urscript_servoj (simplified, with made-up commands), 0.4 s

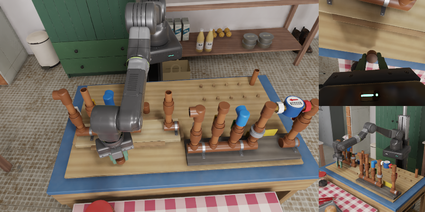R joints 19 76 24 0 79 -22, 754 -303 79, 0 0 -100, -6 100 0, 31. Torso joints 528. Base. Camera 1144 -236 763, -65 14 -75, 25 97 -3
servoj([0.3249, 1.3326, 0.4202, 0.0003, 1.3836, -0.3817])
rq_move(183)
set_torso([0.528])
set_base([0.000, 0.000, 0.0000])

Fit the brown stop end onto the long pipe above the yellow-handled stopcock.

servoj([0.3268, 1.2395, 0.3267, 0.0003, 1.5731, -0.3835])
rq_move(205)
set_base([0.000, 0.000, 0.0001])
